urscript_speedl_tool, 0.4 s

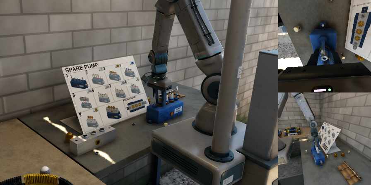R 118 495 1299, 11 99 10, -71 0 71, 37. Base. Camera 587, 1 33 94, 100 -4 0

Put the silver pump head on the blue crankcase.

speedl(in_tool([-0.001, -0.002, -0.007, 0.00, 0.00, 0.00]), a=5)
rq_move(169)
set_base([0.000, 0.000, 0.000])
